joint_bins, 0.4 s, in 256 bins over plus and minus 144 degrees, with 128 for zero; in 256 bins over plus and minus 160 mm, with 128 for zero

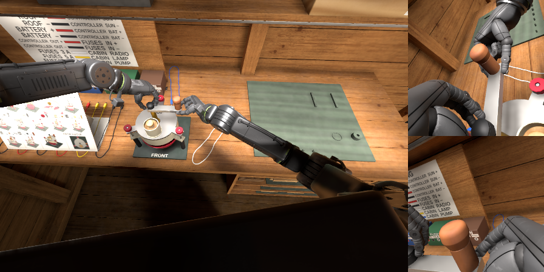R joints 26 27 -51 100 16 -31 93, 540 21 1054, 16 85 -50, 98 -19 0, 9, tips 13 25 104, 13 55 105, 5 38 52, -9 36 47, -18 35 43. L joints 93 40 -117 89 110 -31 -26, 559 124 1075, 0 2 -100, -46 89 2, 26, tips 13 -21 105, 20 -59 106, 6 -58 106, -8 -34 48, -18 -34 44. Torso joints 916. Base. Camera 120 -8 1570, 49 -8 -87, -15 -99 0

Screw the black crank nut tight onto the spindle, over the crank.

128 128 128 128 128 128 128 0 128 128 128 128 128 128 128 128 128 128 128 128 128 128 128 127 129 130 136 88 120 185 82 128 128 128 128 128 128 128 128 128 128 128 132 128 129 130 127 128 128 128
